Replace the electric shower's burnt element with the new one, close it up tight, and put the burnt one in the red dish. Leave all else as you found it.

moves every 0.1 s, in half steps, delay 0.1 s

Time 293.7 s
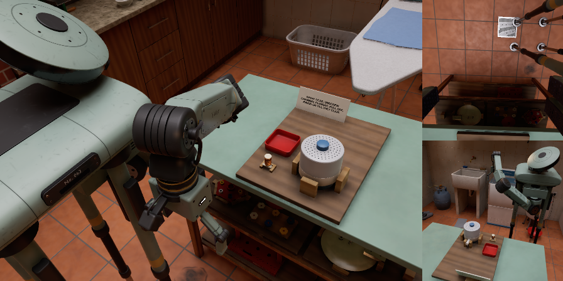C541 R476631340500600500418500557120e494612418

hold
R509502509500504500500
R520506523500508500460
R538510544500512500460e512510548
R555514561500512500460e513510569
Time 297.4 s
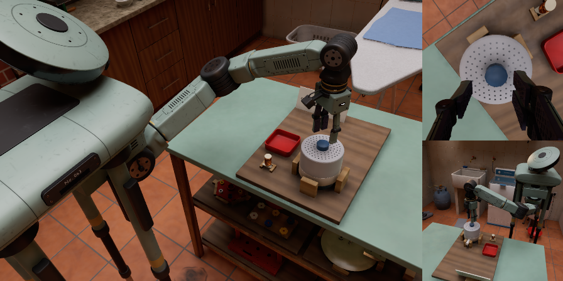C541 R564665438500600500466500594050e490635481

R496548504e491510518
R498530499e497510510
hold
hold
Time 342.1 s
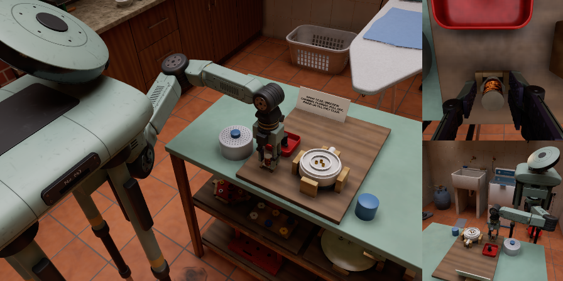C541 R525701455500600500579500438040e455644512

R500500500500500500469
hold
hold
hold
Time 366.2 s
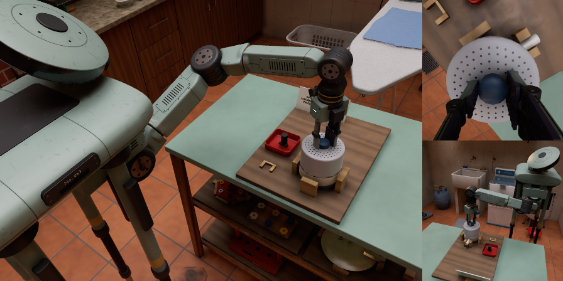C541 R563670439500600500596500527034e485625481

R500504500500610500500
R500504500500608500500e509528509
R498504499500610500500
R498504499500606500500
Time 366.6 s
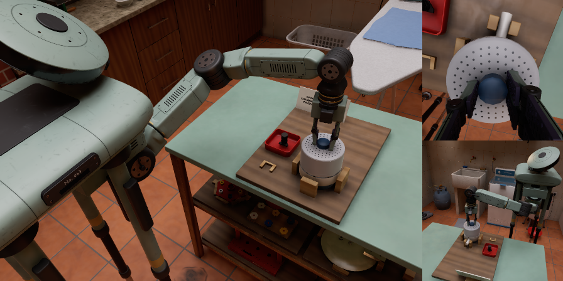C541 R563670439500600500583500445034e488631483

R500504500500608500500
R500504500499608502500
R500504500499608502500
R497504501500610500500
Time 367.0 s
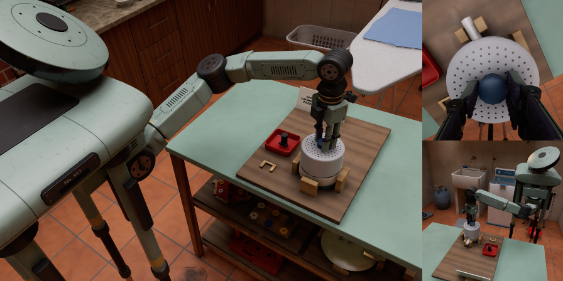C541 R563670439500600500521500402034e489634483

R497502501499608502500
R499504502499608502500
R500502500500606500500e500498500
R502502501500608500500
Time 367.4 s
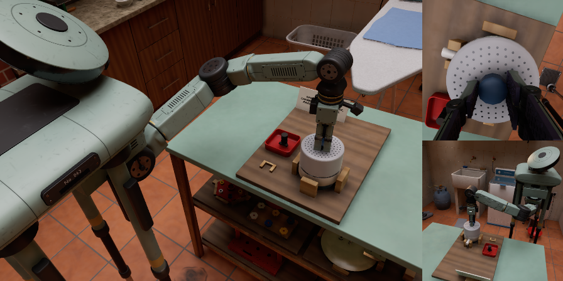C541 R563670439500600500447500415034e490636483

R502502501500610500500
R502502501500608500500
R500502500500604500500e495494502
R500502500500608500500
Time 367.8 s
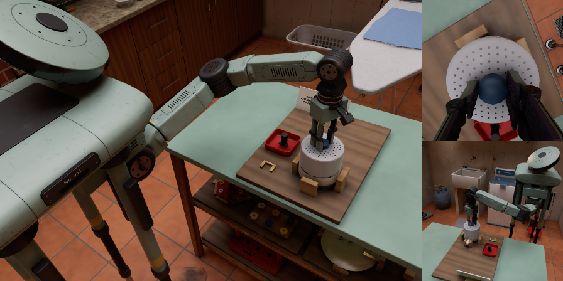C541 R563670439500600500405500468034e490637483

R502502501500608500500
R502502501500608500500
R502502501500606500500e498494499
R500502500500608500500e494486499
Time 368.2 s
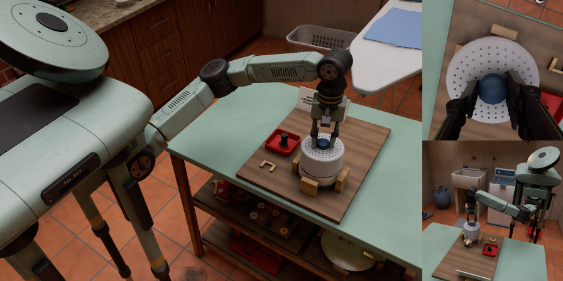C541 R563670439500600500414500551034e490637483

R502502501500606500500
R502502501500606500500
R502502501500608500500
R500502500501608498500
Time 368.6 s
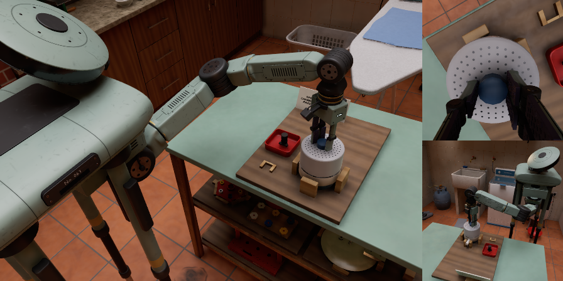C541 R563670439500600500475500597034e490638483

R500502500501598498500
R500502500500566500500
hold
hold
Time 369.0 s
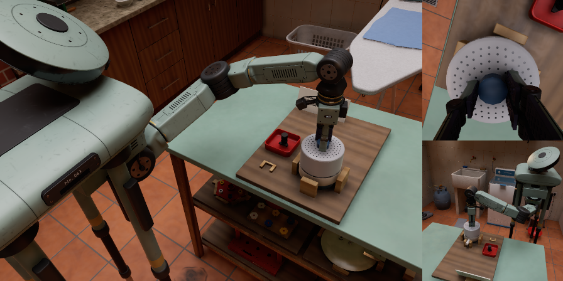C541 R563670439500600500531500595034e491640484

hold
R500502500500500500510
hold
hold
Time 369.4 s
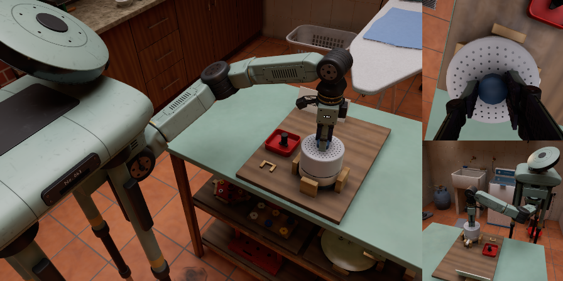C541 R563671439500600500532500595038e491640484

hold
hold
hold
R500500500500476500500e491476500
R500500500500432500500
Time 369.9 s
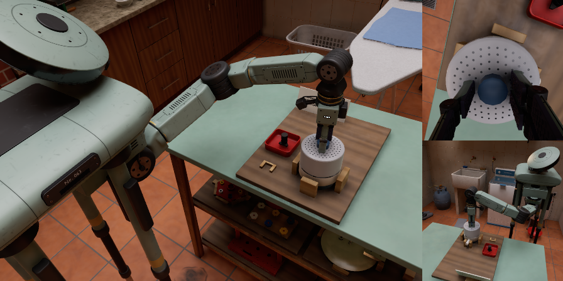C541 R563671439500600500530500595044e490638484

R500498500500400500500e487468498
R500500500500390500500
R502500501500388500500
R500500500500388500500
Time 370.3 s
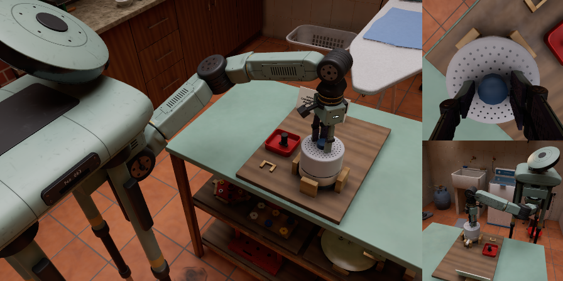C541 R563670439500600500471500596044e488633483

R500500500500388500500e496492498
R500500500500388500500
R500500500500388500500
R500498500500388500500
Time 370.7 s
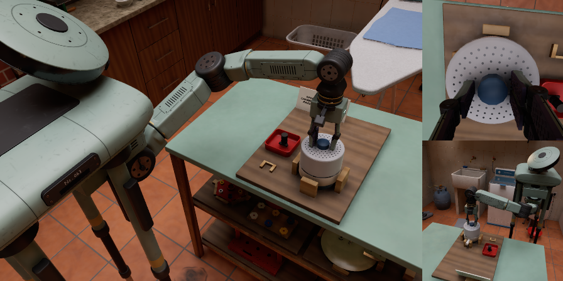C541 R563671439500600500410500544044e487631483

R500500500500386500500
R500500500500386500500
R500500500500390500500e495488497
R500500500500386500500e499500502
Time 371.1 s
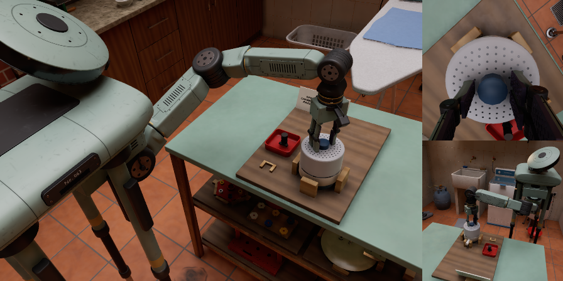C541 R563671439500600500406500466044e486627482

R499500502500388500500e503508504
R500500500500386500500
R500500500500388500500e502502501
R500498500500386500500e502502501
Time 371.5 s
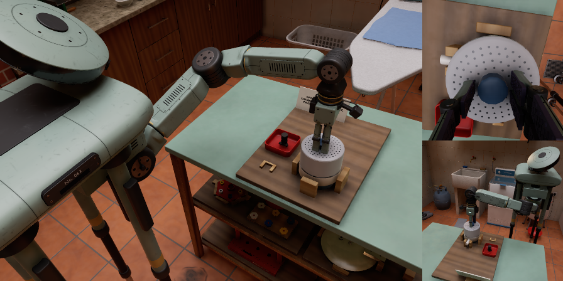C541 R563671439500600500470500405044e486626482

R500502500500388500500
R500500500500386500500e502504501
R500498500500388500500
R500500500500388500500e500502500
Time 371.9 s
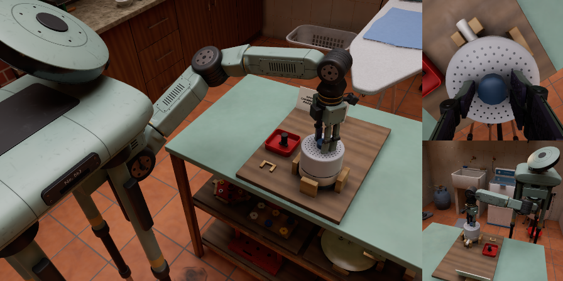C541 R563670439500600500539500408044e486627482

R500500500500388500500e502504501
R500502500500388500500
R500500500500388500500e499494497
R498500499500390500500e502502501
